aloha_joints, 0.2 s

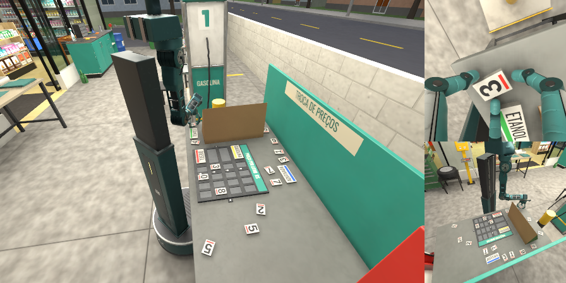R joints -22 -5 104 37 -83 113, 327 172 10, 0 0 -100, 1 -100 0, 59, tips 0 -38 152, 33 19 153, -33 19 152. Torso joints 812. Base. Camera -539 -822 819, 59 54 -60, 66 -75 -2
[-0.391, -0.091, 1.816, 0.642, -1.451, 1.968, 0.40, 0.000, -0.038, 0.152, 0.033, 0.019, 0.153, -0.033, 0.019, 0.152, 0.812, 0.000, 0.000, 0.000]

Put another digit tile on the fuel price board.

[-0.392, -0.093, 1.816, 0.642, -1.448, 1.967, 0.39, 0.000, -0.037, 0.152, 0.031, 0.018, 0.153, -0.032, 0.018, 0.152, 0.812, 0.000, 0.000, 0.000]
